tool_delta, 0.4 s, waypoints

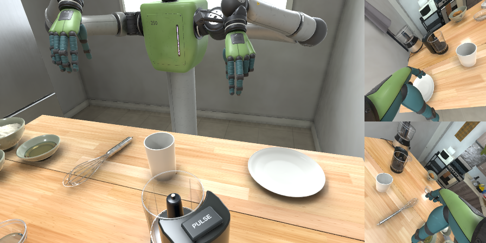R -301 171 662, 0 100 0, -2 0 -100, 96, tips 15 -12 123, 21 106 124, 4 106 125, -13 107 122, -28 104 102. L 127 256 638, 0 100 0, 2 0 100, 96, tips 15 12 123, 24 -105 124, 6 -106 125, -10 -40 67, -22 -39 61. Camera 484, -3 51 86, 100 7 0

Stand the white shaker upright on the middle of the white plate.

R500500500 L554471508500500516500t500500500i500500500m500500500r500500499l500500500
